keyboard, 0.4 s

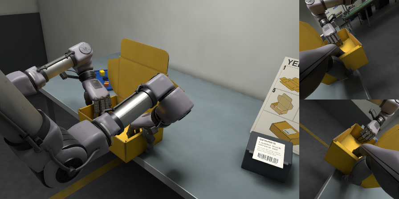R -10 501 625, -2 100 4, -75 -4 66, 46, tips 15 17 125, 23 77 125, 5 78 125, -14 78 121, -35 78 110. L -191 491 778, -2 99 -15, -72 9 69, 5, tips 16 -40 122, 22 -60 125, 5 -60 124, -12 -61 121, -31 -62 109. Base. Camera 1317, 2 47 88, 100 -4 0

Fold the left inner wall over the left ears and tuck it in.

R> z3 index 0 1 0 L> f6 w1 k4 e1 j5 x5 thumb 0 3 2
